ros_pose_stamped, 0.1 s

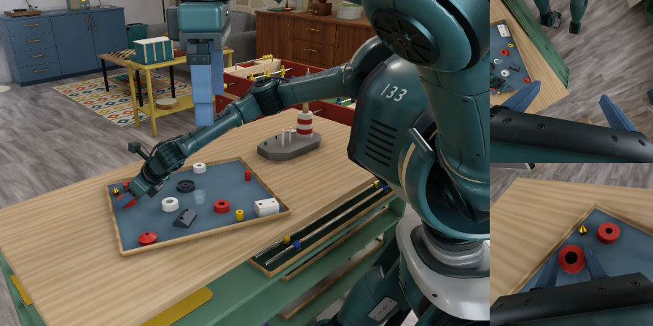R 692 -276 23, 68 -18 -71, -24 -97 1, 46. L 383 163 452, 0 0 -100, 0 100 0, 110. Base. Camera 308 679 622, 6 -89 -45, -100 -6 -1
right_pose: {position: {x: 0.6918, y: -0.2763, z: 0.0231}, orientation: {x: 0.918, y: -0.109, z: 0.377, w: 0.051}}
right_gripper: {position: 0.0456}
left_pose: {position: {x: 0.3833, y: 0.1629, z: 0.4522}, orientation: {x: 0.000, y: 1.000, z: 0.000, w: 0.000}}
left_gripper: {position: 0.1100}
base: {forward: 0.0000, left: 0.0000, turn_left: 0.000}

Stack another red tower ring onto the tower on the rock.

right_pose: {position: {x: 0.6920, y: -0.2762, z: 0.0673}, orientation: {x: 0.918, y: -0.109, z: 0.378, w: 0.051}}
right_gripper: {position: 0.0360}
left_pose: {position: {x: 0.3832, y: 0.1629, z: 0.4522}, orientation: {x: 0.000, y: 1.000, z: 0.000, w: 0.001}}
base: {forward: -0.0001, left: 0.0001, turn_left: 0.000}
